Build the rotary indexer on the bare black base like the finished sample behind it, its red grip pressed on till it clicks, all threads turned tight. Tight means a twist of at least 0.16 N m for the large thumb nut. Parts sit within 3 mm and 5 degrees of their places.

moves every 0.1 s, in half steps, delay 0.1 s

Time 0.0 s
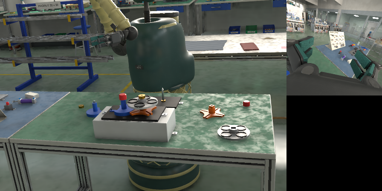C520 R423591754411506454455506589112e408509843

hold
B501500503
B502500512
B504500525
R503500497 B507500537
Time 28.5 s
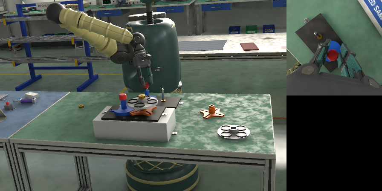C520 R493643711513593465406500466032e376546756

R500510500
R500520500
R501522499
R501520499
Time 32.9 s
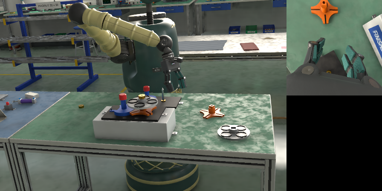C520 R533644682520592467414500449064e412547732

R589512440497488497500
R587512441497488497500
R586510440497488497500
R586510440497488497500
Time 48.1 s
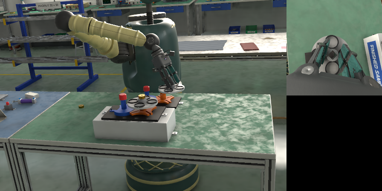C520 R525637691540586469439499421037e392556735

R453490574501486501500
R468504551501490501500
R483510528503494500500
hold
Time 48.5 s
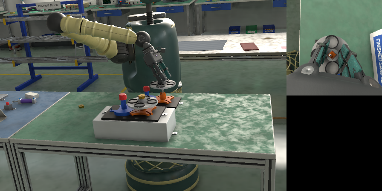C520 R516636705542587473446500416037e378558744

hold
hold
hold
R499520501499500501500
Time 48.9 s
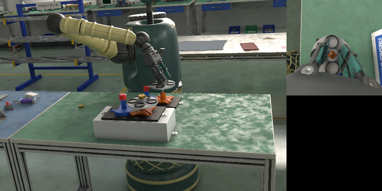C520 R515637706542587474447500415037e377559744

R499540501
R501544501
R500534500
R499524501
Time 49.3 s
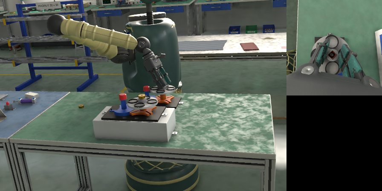C520 R515645706542587473447500415037e378560742

R499516501
R500514500
R500514500
hold
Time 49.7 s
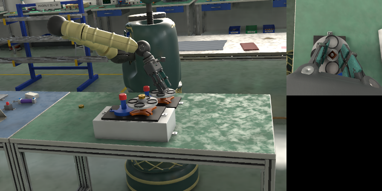C520 R515649705542587473447500415037e379562740

hold
R501502501500500500514
hold
hold
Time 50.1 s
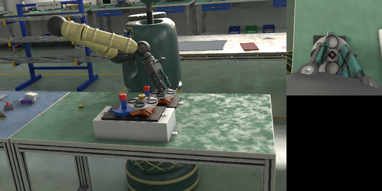C520 R515649706542586473447500415042e378562740

R500498500
hold
hold
R501500501
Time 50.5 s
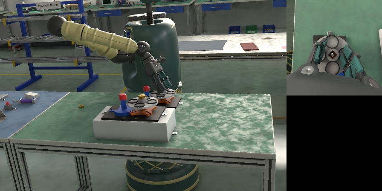C520 R515649706542587473447500415051e378562740

hold
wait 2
R489474501501498501510e482502511
R473452503502494504500e463504526
R441454506505486507500
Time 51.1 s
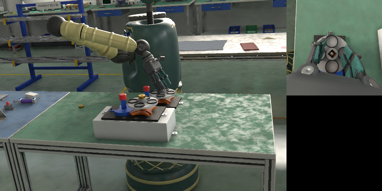C520 R514646706542587474448500415061e377562741

R414470506505482510500
R400484507506480511500
R396492509506478514500
R396500509506476514500
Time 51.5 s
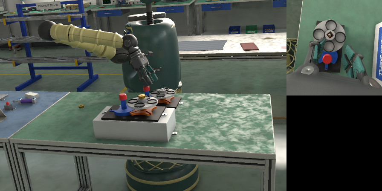C520 R495640707539591483460500408061e362569752

R394506508505476515500
R394512508505478515500
R397516507504478514500
R399518509504478514500
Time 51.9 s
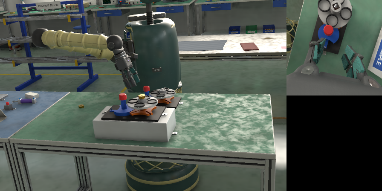C520 R472641709532594492477500403061e347580763

R396520509502478515500
R396522509501478517500
R396522509501478517500
R396520509501478517500
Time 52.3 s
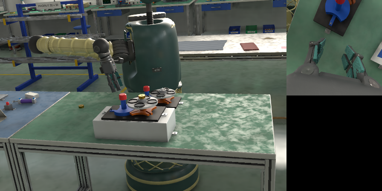C520 R449646711524597497493499400061e336591775

R397520507502478515500
R396520506501478517500
R394520508499478516500
R396520509498478517500
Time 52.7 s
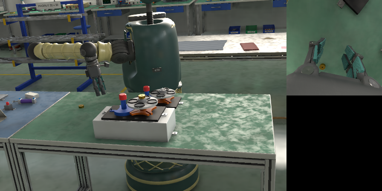C520 R427650713514599501510499401061e328603787

R399522509498478517500
R403522507497480516500
R412524505498482514500
R439528505499488510500
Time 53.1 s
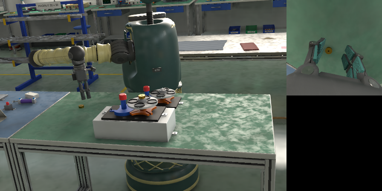C520 R405654714504600500526499403061e323617800

R469528502499494507500
R487518499
R497504500500498503500
hold
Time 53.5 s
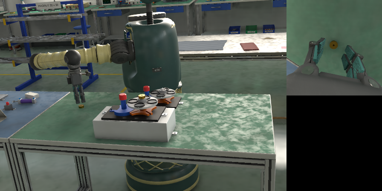C520 R398659715501600500530500405061e321624805

R500500500
hold
hold
R503520503
R504540504
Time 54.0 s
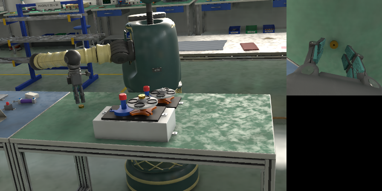C520 R398660715500600500530500405061e321624805

R504544504
R503532503
R503516503
hold
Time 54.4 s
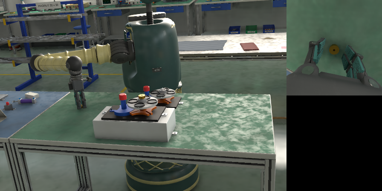C520 R399668715500600500530500405061e321626806

hold
R500500500500500500460
R500500500500500500460
R501498501500500500460
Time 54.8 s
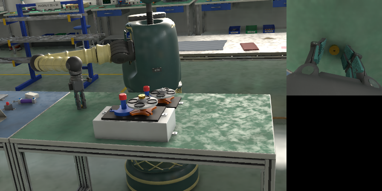C520 R399668715500600500530500405047e321626806

R501498501500500500465
hold
hold
R503494500
R507470498
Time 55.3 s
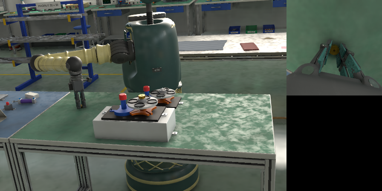C520 R399668716500600500530500405025e321626806

R517446499500494500500
R548442497500482500500
R580450494499472501500
R599462491500466500500
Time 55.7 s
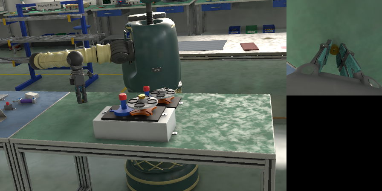C520 R403659715500600500536500407025e322620802

R606472492500464500500e532418422
R609478492501462499500e539422417
R607482491500462497500
R607480491500462497500
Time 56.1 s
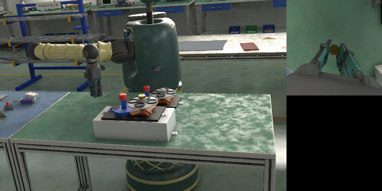C520 R425653714499600500560501420025e329602784

R607478494500462497500
R609478492500462497500
R606478492500462500500
R606478492500462500500
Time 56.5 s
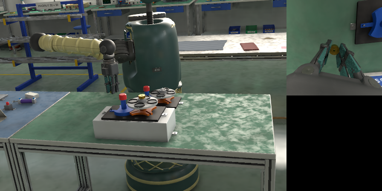C520 R451648711499600500582501443025e347581763

R609478492500462497500
R607478491500462497500e578460430
R607478491500462497500e582466431
R607480491500462497500
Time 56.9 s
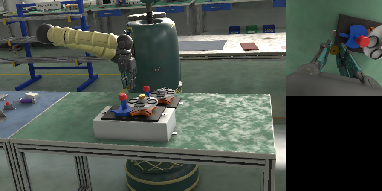C520 R471643710499600500594501465025e360572751

R607480491499462499500
R607480491499462499500
R607484491500462497500
R601498491500466497500
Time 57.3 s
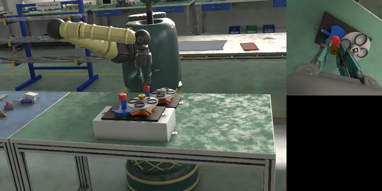C520 R495639708499600500600501494025e380565737

R589512493499468499500
R556528494500480500500
R524534497501492499500
R504524498500498497500
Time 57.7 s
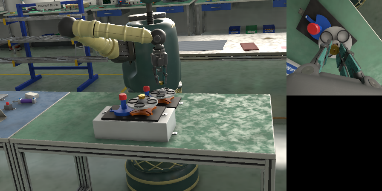C520 R513641707499600500599501515025e397564727

hold
hold
hold
R500506500
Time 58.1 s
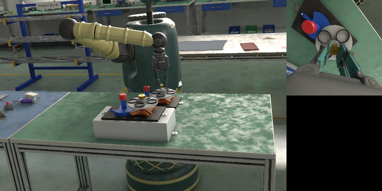C520 R513645707500600500599500516025e397565726

R500514500
R501514501
R501510501
R500506500
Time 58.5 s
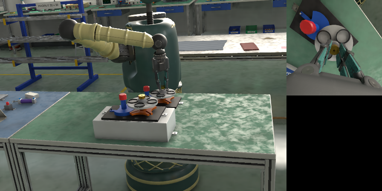C520 R513647707500600500599500516025e397566726

hold
hold
R500504500500544500500
R501504499499588501500
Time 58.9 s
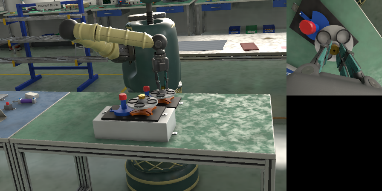C520 R513647707500600500600500504025e398565726

R501504499499604501500
R501504499500606500500
R500504500500606500500
R501504499500606500500
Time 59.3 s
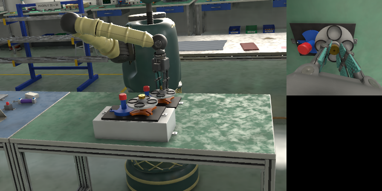C520 R513647707500600500579500439025e400558729

R501504499500606500500
R501504499500606500500
R501504499500606500500
R501504499500606500500
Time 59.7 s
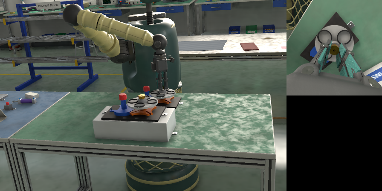C520 R513647707500600500512500401025e404549734

R501504499500606500500
R501504499500606500500
R501504499500606500500
R501502499500606500500
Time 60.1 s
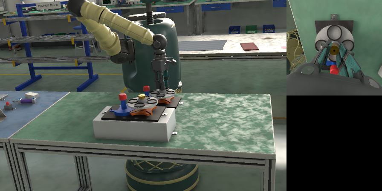C520 R513647707500600500437500422025e410538741

R501502499500606500500
R501502499500606500500e561442543
R501502499501606501500
R501502499500604500500
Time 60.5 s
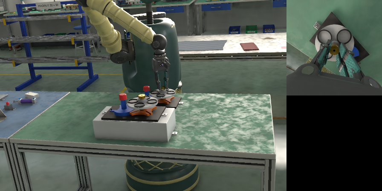C520 R513647707500600500400500500025e424523752

R501502499499604501500
R501502499499606501500e584452556
R501502499499606501500
R501502499499606501500
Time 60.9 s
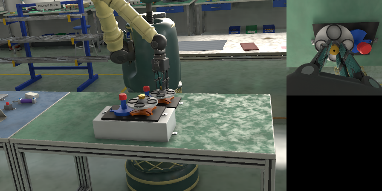C520 R513647707500600500423500564025e435516760

R501502499500606500500e594466554
R501502499500598500500
R501502499499562501500
hold
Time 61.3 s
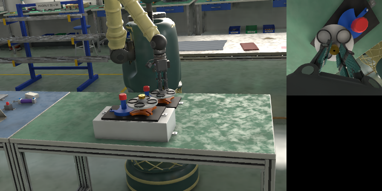C520 R513647707500600500486500599025e453508771

hold
hold
R501502499500494500514e492504491
R501502499500482500500e469510478
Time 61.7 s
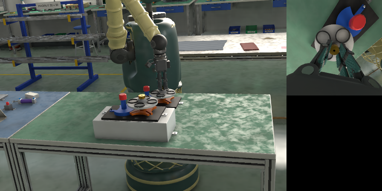C520 R513647707500600500488500599030e455508772

R501502499499456501500e443520462
R500500500499430501500
R500500500500416500500
R500500500501406501500
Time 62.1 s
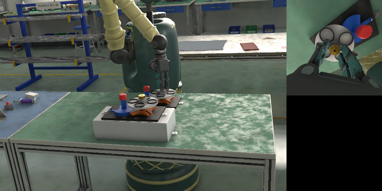C520 R513647707500600499452500588039e445511766

R500500500500400500500e428540449
R500500500500398500500
R500500503500398500500
R501502501500398500500
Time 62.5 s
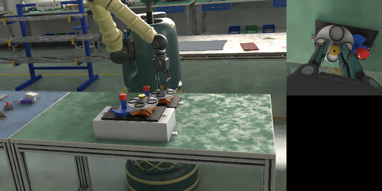C520 R513647707499600499405500531039e429520755

R500502500500400500500e445552456
R500500500500400500500
R501500501501398501500
R500500500501400501500
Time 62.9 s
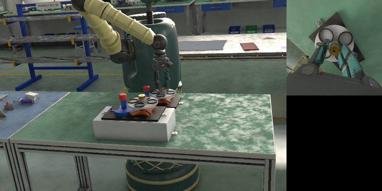C520 R513647707500600499410499455039e416531745

R500502500501398499500
R501500501501398499500
R501500501500398500500e473546473
R501500501500398500500
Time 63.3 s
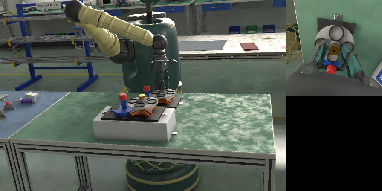C520 R513647707500600500477500403039e406546735

R501500501500400500500
R500502500500398500500
R500502500500398500500
R500500500500398500500
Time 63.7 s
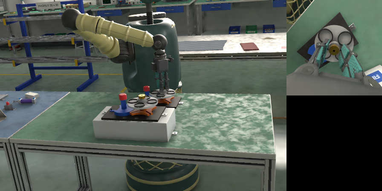C520 R513648707500600500543500410039e402554731

R500500500500398500500
R500502500500398500500
R501502501500400500500
R501500501500398500500
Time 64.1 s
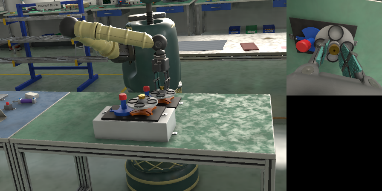C520 R513648707500600500594500465039e398563727

R500500500500420500500
R500500500500462500500
hold
hold
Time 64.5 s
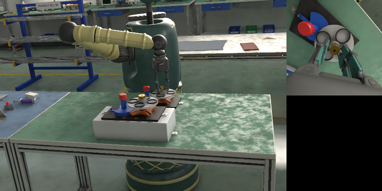C520 R513648707500600500599500511039e396569724

hold
R501500501500508500461
R500500503500520500500
R500500503500552500500
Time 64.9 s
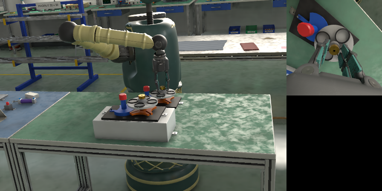C520 R513648707500600500600500506031e397569724

R500498503500584500500
R501498501501598501500
R501498501501602501500
R501498501500604500500
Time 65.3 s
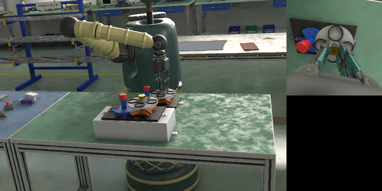C520 R513648707500600500585500447025e398563727

R501498501500602500500
R501498501501602501500
R501498501501602501500
R501498501500602500500
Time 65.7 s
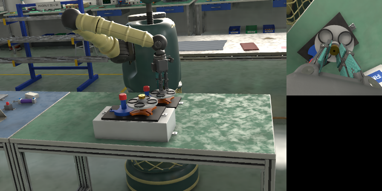C520 R513648707500600500523500403025e402554731

R501498501500602500500
R501498501501602501500
R501498501500602500500
R501498501500602500500
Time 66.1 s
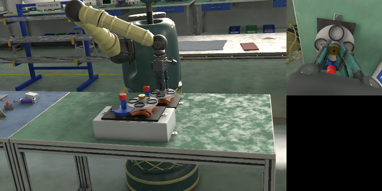C520 R513648707500600499448499414025e407543737

R501498501500602500500
R501498501500602500500
R501498501500600500500e548446540
R501498501500600500500
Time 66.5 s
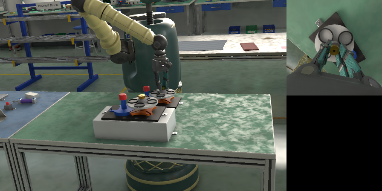C520 R513648707500600500403499475025e415532744

R501498501500602500500
R501498501500602500500e564448549
R501498501500602500500
R501498501500602500500
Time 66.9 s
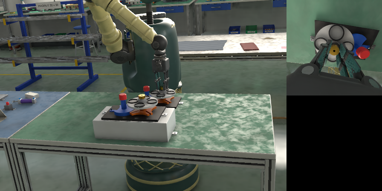C520 R513648707500600500419500558025e431518757

R500498500500600500500e578456553
R500498500500602500500
R500498500499594501500
R500498500499558501500
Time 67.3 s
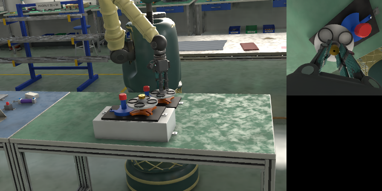C520 R513648707500600500472500596025e444512765

hold
hold
hold
R500498500499494501514e490504494
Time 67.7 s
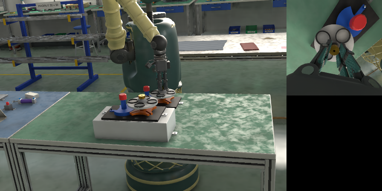C520 R513648707500600500489500599025e450509769

R501498501499482501500e468512479
R500500500500456500500
R500500500500432500500e432532456
R500500500500416500500
